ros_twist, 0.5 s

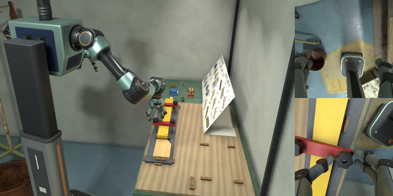R 346 -463 110, 0 0 -100, -53 85 0, 41, tips 0 -30 145, 12 28 146, -12 28 147. L 593 182 268, 0 0 -100, 0 -100 0, 126, tips 0 75 145, 12 -74 147, -12 -74 147. Base. Camera -1015 -997 936, 83 36 -42, 40 -92 0

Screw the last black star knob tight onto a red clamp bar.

right_twist: {linear: {x: 0.001, y: 0.002, z: 0.000}, angular: {x: 0.00, y: -0.01, z: 1.61}}
right_gripper: {position: 0.040}
right_thumb: {thumb_x: 0.000, thumb_y: 0.000, thumb_z: 0.000}
right_index: {index_x: 0.000, index_y: 0.000, index_z: 0.000}
right_middle: {middle_x: 0.000, middle_y: 0.000, middle_z: 0.000}
left_twist: {linear: {x: 0.000, y: 0.000, z: 0.000}, angular: {x: 0.00, y: 0.00, z: 0.00}}
left_gripper: {position: 0.126}
left_thumb: {thumb_x: 0.000, thumb_y: 0.000, thumb_z: 0.000}
left_index: {index_x: 0.000, index_y: 0.000, index_z: 0.000}
left_middle: {middle_x: 0.000, middle_y: 0.000, middle_z: 0.000}
cmd_vel: {linear: {x: 0.000, y: 0.000}, angular: {z: 0.000}}
